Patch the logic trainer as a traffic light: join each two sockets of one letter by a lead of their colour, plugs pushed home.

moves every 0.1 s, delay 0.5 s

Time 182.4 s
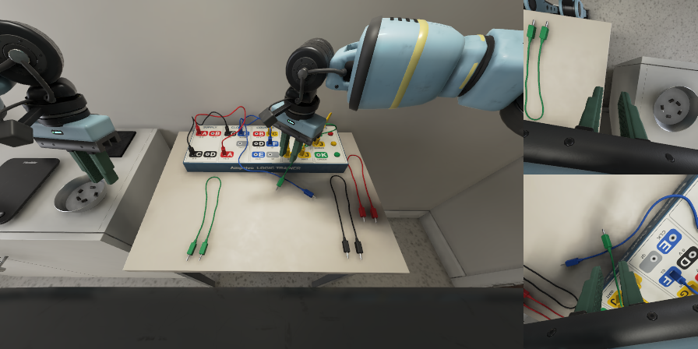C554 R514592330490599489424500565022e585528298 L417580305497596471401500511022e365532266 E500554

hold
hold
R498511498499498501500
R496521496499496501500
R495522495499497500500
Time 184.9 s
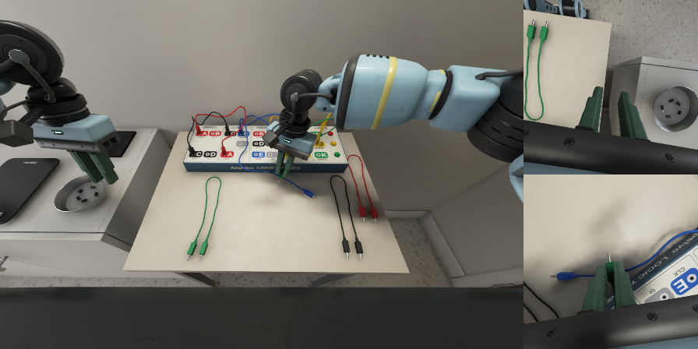C554 R511601326490598481411500545011e583534299 L417580305497596471401500511022e365532266 E500554

R517487522512486498500
R518490524513486499500
R519494524513487499500
R518495525512487500500
R518496525512486501500
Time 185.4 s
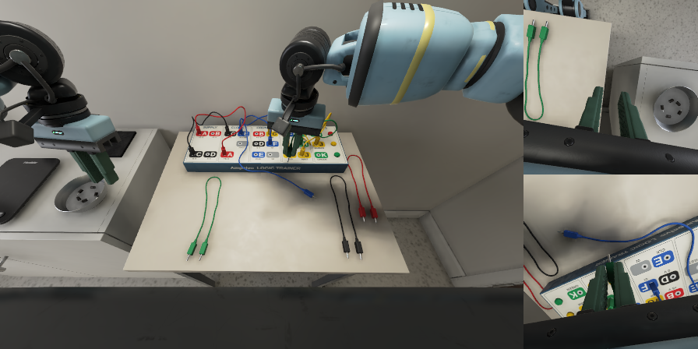C554 R516586332500600502402500520011e584522297 L417580305497596471401500511022e365532266 E500554

R519497525512486501500
R519497525513486502500
R518497525512486503500
R518500524512487503500e523508488
R518505524512487503500e521511489
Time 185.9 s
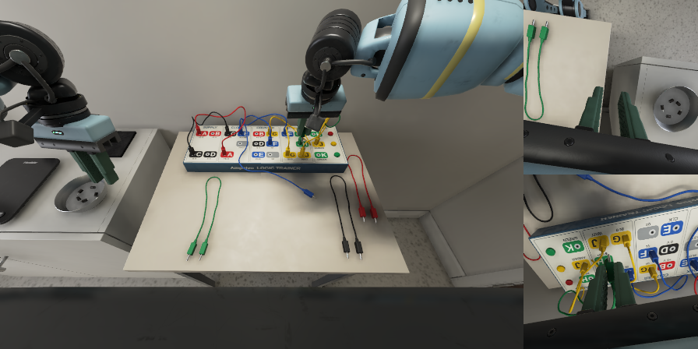C554 R525581345499597525400500495011e593521293 L417580305497596471401500511022e365532266 E500554

R517511521511486504500e521516489
R515517519511486505500
R510523513511487506500
R506528507511487506500
R502528502508490505500
